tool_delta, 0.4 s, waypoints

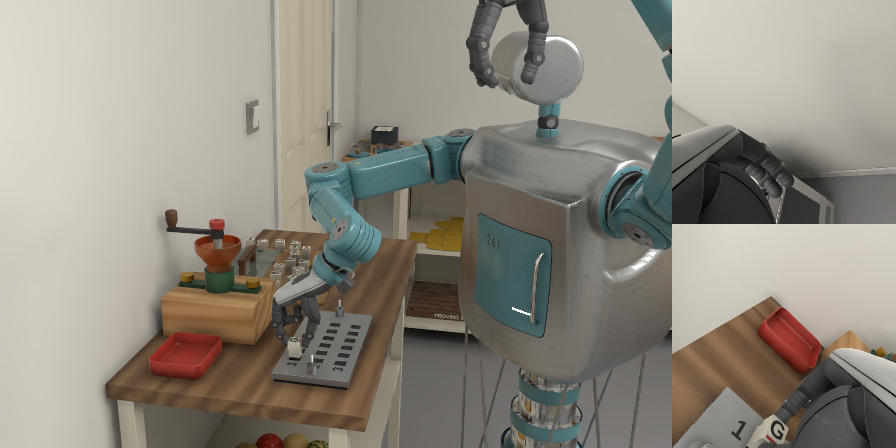R -70 564 1097, 0 100 0, -98 0 21, 10, tips 15 29 124, 15 63 125, 7 45 63. L 194 65 778, 0 100 0, 88 0 47, 45, tips 15 -17 124, 21 -77 125, 4 -77 125. Base. Camera 1471, 0 30 95, 100 -1 0

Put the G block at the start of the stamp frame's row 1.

R496501506500501499490t501512497i501489497m500500500 L501501499500500500501t500501500i500499500m500500500 B500500500
